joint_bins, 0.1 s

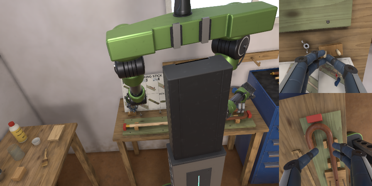R joints 56 -15 104 29 -60 131, 307 -469 116, 0 0 -100, -97 26 0, 35, tips 0 -27 145, 12 26 146, -12 26 146. L joints -2 24 46 -43 -63 -90, 598 274 51, 0 0 -100, 34 94 0, 0, tips 0 8 145, 12 -9 147, -12 -4 145. Torso joints 816. Base. Camera -699 213 1171, 80 -1 -60, -12 -98 -15

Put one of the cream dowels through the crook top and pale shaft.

128 128 128 128 128 128 71 128 128 128 128 128 128 128 128 128 128 126 136 130 124 124 0 128 128 128 128 128 128 128 128 128 128 128 128 128
